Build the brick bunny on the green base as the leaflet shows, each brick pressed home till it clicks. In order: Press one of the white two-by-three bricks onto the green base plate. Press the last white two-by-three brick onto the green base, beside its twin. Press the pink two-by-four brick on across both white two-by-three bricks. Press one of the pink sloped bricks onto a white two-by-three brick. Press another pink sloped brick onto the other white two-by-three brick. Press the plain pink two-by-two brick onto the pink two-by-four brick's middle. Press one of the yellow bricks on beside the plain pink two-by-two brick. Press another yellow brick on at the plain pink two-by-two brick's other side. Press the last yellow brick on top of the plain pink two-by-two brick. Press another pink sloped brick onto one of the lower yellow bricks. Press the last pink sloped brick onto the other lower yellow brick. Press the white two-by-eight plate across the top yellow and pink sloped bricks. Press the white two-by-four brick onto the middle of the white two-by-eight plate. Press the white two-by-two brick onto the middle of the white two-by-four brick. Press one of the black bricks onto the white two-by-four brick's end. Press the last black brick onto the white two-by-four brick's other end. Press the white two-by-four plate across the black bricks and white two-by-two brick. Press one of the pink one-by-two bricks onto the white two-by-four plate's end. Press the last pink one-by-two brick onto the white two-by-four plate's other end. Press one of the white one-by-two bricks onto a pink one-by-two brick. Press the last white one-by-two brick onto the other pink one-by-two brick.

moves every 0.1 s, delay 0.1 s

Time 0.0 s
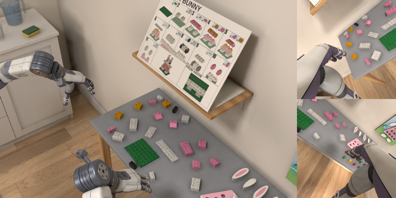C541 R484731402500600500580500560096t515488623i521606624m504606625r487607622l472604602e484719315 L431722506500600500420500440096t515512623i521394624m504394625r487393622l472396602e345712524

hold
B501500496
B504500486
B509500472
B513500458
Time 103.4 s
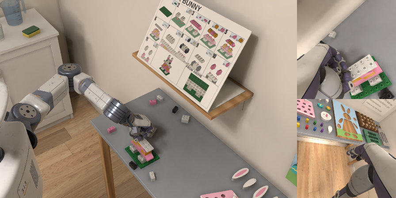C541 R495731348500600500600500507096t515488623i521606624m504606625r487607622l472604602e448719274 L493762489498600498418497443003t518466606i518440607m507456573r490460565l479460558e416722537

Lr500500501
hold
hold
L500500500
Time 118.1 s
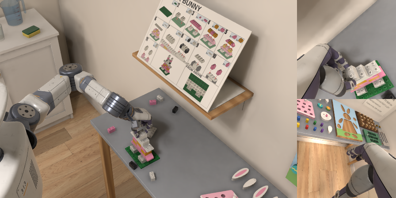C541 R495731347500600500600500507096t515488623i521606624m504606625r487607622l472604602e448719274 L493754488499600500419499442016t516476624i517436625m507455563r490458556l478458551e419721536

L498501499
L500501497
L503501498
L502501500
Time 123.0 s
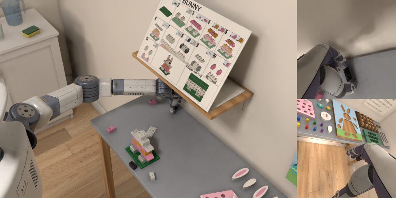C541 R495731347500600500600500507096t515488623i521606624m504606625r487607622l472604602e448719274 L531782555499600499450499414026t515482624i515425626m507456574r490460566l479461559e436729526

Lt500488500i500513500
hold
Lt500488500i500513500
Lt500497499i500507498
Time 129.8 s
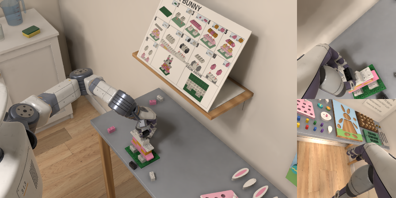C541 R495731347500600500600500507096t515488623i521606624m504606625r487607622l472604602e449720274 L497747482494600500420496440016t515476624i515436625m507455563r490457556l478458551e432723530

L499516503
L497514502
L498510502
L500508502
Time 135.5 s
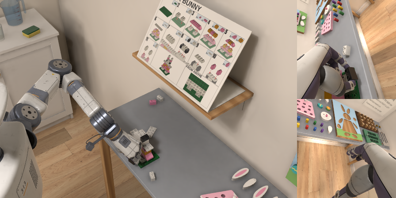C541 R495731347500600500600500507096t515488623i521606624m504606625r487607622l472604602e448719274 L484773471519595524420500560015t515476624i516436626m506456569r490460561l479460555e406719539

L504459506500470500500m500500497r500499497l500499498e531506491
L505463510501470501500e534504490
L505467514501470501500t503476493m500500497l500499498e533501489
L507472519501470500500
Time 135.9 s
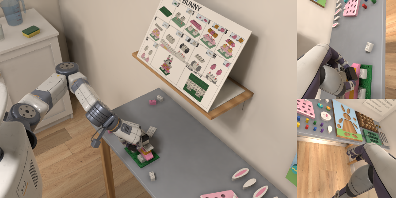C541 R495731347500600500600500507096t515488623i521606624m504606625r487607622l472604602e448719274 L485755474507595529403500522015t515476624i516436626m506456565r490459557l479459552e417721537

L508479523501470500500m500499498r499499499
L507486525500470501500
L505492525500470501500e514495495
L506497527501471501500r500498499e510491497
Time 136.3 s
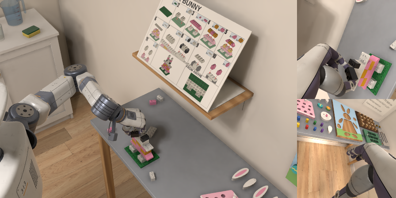C541 R495731347500600500600500507096t515488623i521606624m504606625r487607622l472604602e448719274 L487746483494595530402500479016t515476624i516436626m506455563r490459556l478458551e426721533

L507500529501473500500e505484499
L505506521501480500500e501488502
L502509512501488500500e501496500
L501508504e500500501
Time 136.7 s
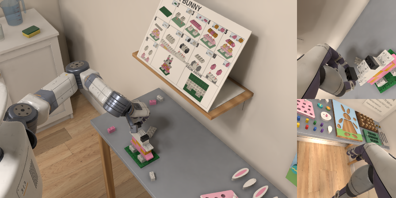C541 R495731347500600500600500507096t515488623i521606624m504606625r487607622l472604602e448719274 L489746493483595526416500445016t515476624i516436626m506455563r490457556l478458551e428716533

hold
hold
hold
hold
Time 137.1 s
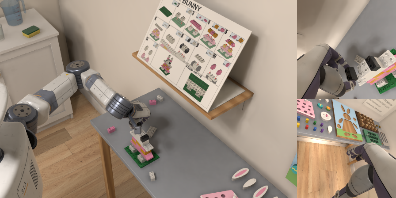C541 R495731347500600500600500507096t515488623i521606624m504606625r487607622l472604602e448720274 L489748494482595525419500442016t515476624i516436626m506455563r490457556l478458551e428716533

L500505501499498500500
L500509502499496501500
L500512500499496501500
L501512498
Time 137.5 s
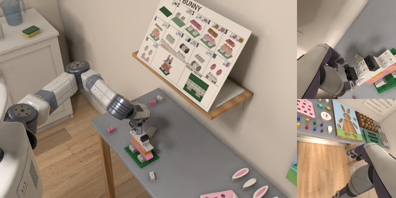C541 R495731347500600500600500507096t515488623i521606624m504606625r487607622l472604602e448720274 L489750494480595524421499439016t515476624i516436626m506455563r490457556l478458551e428716533

L501511497
L502508499
L502504500
L502501501
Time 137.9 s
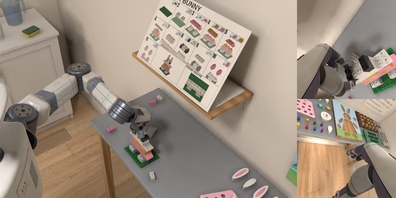C541 R495731347500600500600500507096t515488623i521606624m504606625r487607622l472604602e448720274 L489754494480595523422499438016t515476624i515436626m506455563r490457556l478458551e429718533

L500501500
L498501499
hold
L501502500
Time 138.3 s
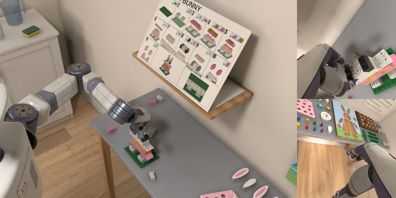C541 R495731347500600500600500507096t515488623i521606624m504606625r487607622l472604602e448720274 L489754494480595523421499438016t515476624i515435626m506455563r490457556l478458551e429718533

L501505501
L500509501
L500508501
hold
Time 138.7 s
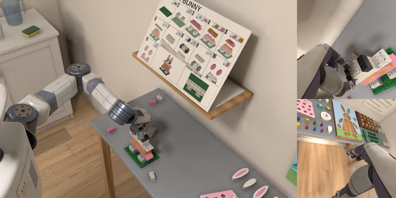C541 R495731347500600500600500507096t515488623i521606624m504606625r487607622l472604602e448720274 L489755494480595524422499438016t514476624i515436626m506455563r490457556l478458551e429719533

L500506501
hold
Lt505477493
L500504501
L500502501
L500501501
hold
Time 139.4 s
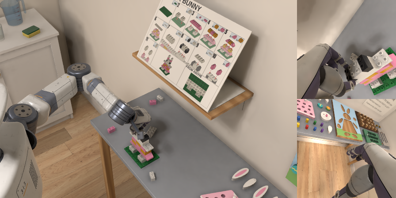C541 R495731347500600500600500507096t515488623i521606624m504606625r487607622l472604602e448720274 L489755494480595523421499438016t515476624i515436626m506455563r490457556l478458551e429719533

hold
Lt503480495i503519494
Lt503484497i502514497
Lt501499502i499494502m500501503r500501502
Lt500521502i499472501l500501501
Lt499530500i499468500m500503508r500501505l501501503
Lt500528498i501471497m500501508r500502506l501503506
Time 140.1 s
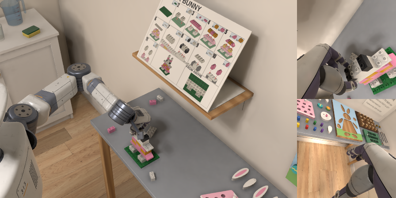C541 R495731347500600500600500507096t515488623i521606624m504606625r487607622l472604602e448720274 L489756494480595523421499438034t515486627i515419628m506456566r490458557l478459552e429719533

Lt500519496i501482496m500500507r500501504l501502507
Lm500499504
Lr500500502
hold
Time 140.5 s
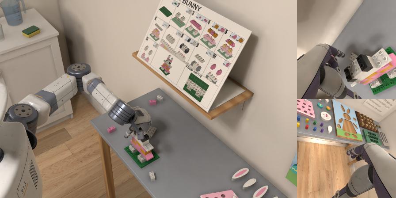C541 R495731347500600500600500507096t515488623i521606624m504606625r487607622l472604602e449720274 L489756494480595523421499438070t515511623i515395624m506457574r490459562l479461559e429719533

L500500501500501500500t500490501i500505501r500501503
L500498504499504499500t500484500i500512502
L500498510498509498500t500484497i500513501
L501502520496516498500t500487490i500513494
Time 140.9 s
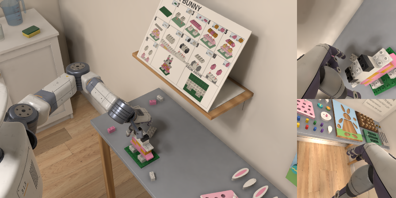C541 R495731347500600500600500507096t515488623i521606624m504606625r487607622l472604602e449720274 L489755495482596523419499441055t515499624i515403625m506457574r490460565l479461559e427718533

L503508528494522497500t500487484i499512489
L507512530493525497500t501490486i501512483
L511513527493526497500t500495492i501510488
L516515523492526497500t500497497i501503493
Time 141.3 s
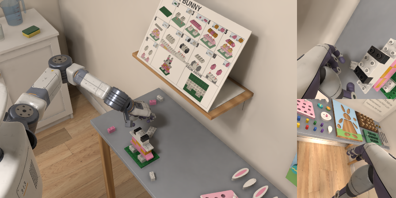C541 R495731348500600500600500507096t515488623i521606624m504606625r487607622l472604602e448720274 L492759505492598520405498469030t516484608i516421611m506457574r490460566l479461559e409714540

L518517521492526498500t500498499i499499500
L517520519492527499500t500495499i500501499m500500499r500499499
L515523518492527499500t500499500i500501500m500499500r500500501
L513527516492526500500t500498500i500504499m500500499r500499500
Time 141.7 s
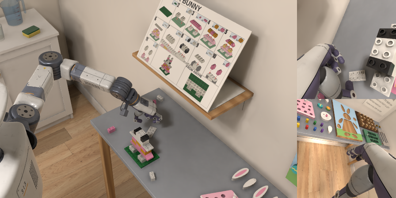C541 R495731347500600500600500507096t515488623i521606624m504606625r487607622l472604602e448720274 L499766513499599511400498507026t516480606i516423608m506457574r490460565l479461559e398711541

L511530515493524501500t500502500i500501500m500500501r500500501
L507527511494519500500
L504522507496514500500
L501513503498508500500
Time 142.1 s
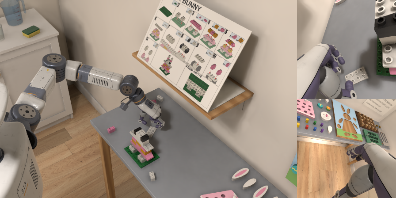C541 R495731347500600500600500507096t515488623i521606624m504606625r487607622l472604602e448720274 L502777519500600501407500537026t516482606i516425608m506457575r490460566l479461559e401713541

hold
hold
hold
L500512500e502498500
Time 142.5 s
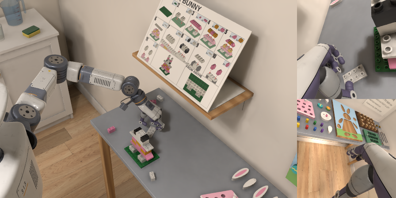C541 R495731347500600500600500507096t515488623i521606624m504606625r487607622l472604602e448720274 L502780519500600500409500542026t516482606i516425608m506457575r490460566l479461559e402715540

L499523500e505502499
L499522500
L499514499
L500507499
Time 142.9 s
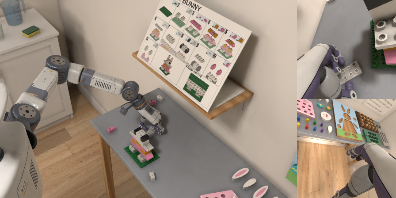C541 R495731348500600500600500507096t515488623i521606624m504606625r487607622l472604602e448719274 L502787519500600500409500541026t516482606i516425608m506457575r490460566l479461559e403715540

L500505500
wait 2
L500501500
hold
Lt501489500i501511500
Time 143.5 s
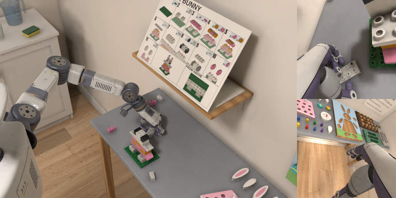C541 R495731347500600500600500507096t515488623i521606624m504606625r487607622l472604602e448719274 L502788519500600500409500541026t516482606i516425607m506457575r490460566l479461559e404716540

hold
Li501512500
Lt501500500i500499500
Lt500503499i501502499m500500498r500500499
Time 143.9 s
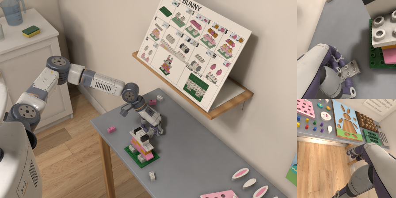C541 R495731347500600500600500507096t515488623i521606624m504606625r487607622l472604602e448719274 L502788519500600500409500541016t517475607i517433608m506457575r490460566l479461559e404716540

Lt500500498i501505497m500500497r500500497l500500498
Lt500498498i501506497m500500497l501500497
Lt500496499i500504499m500500497r500500497
L500493500500499500500t500494499i501507499m500500497r500500497l501499497
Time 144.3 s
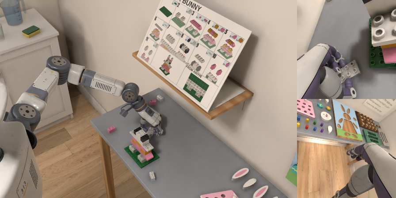C541 R495731347500600500600500507096t515488623i521606624m504606625r487607622l472604602e448719274 L502789519500600500409500541016t517476606i518434607m506456572r490460563l479461557e404716540

L500480500500495500500m500500497r500500497
L500465499500489500500t500494498i501509498m500500497r500500497l500500498
L499454497500483500500i501509496m500500497r500500497l500500498
L496450493500478500500
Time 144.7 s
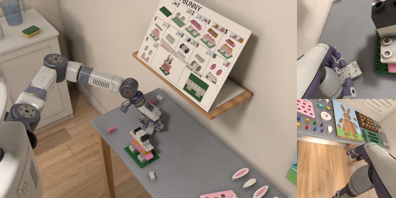C541 R495731348500600500600500507096t515488623i521606624m504606625r487607622l472604602e448719274 L502779518500600500405500531016t517476607i517434609m506456568r490460560l479461554e402714541

L493451488500474500500m500500497r500499497l500499498
L492456480500471501500
L491462473500470501500
L491467465500469500500m500499498r499499499l500499499
